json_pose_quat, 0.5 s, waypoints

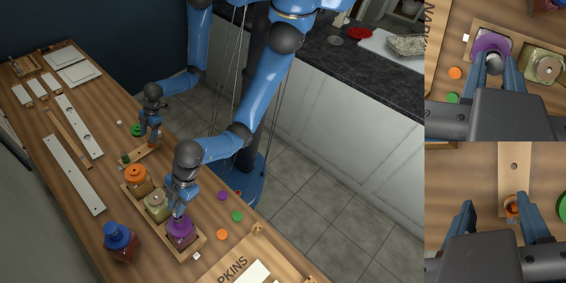R 494 -112 987, 34 6 -94, 17 -99 -1, 54. L 649 319 1149, 34 5 -94, 14 -99 0, 23. Base. Camera 803 640 1913, -43 -45 -78, -74 68 1
{"right": {"position": [0.494, -0.112, 0.987], "rotation": [0.018, -0.981, -0.082, -0.177], "gripper": 0.054}, "left": {"position": [0.649, 0.319, 1.149], "rotation": [0.012, -0.983, -0.067, -0.173], "gripper": 0.023}, "base": [0.000, 0.000, 0.000]}

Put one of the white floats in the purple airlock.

{"right": {"position": [0.476, -0.141, 0.961], "rotation": [0.013, -0.982, -0.066, -0.174]}, "left": {"position": [0.647, 0.320, 1.148], "gripper": 0.021}}
